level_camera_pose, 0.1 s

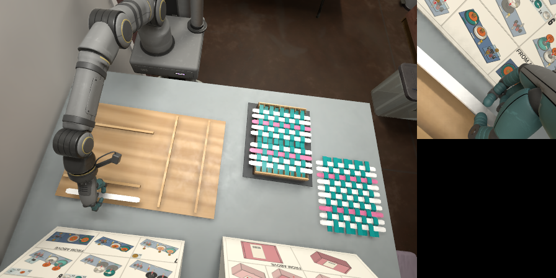R -288 639 35, 0 100 0, -12 0 -99, 5, tips 15 26 90, 15 50 91, 5 37 56. Base. Camera 690, 4 94 33, 100 -5 0
R428660259500600500488500401005t500500500i500500500m500500500 B500500500

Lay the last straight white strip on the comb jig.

R437655264501600500487500401000t500503499i500498499m500500501
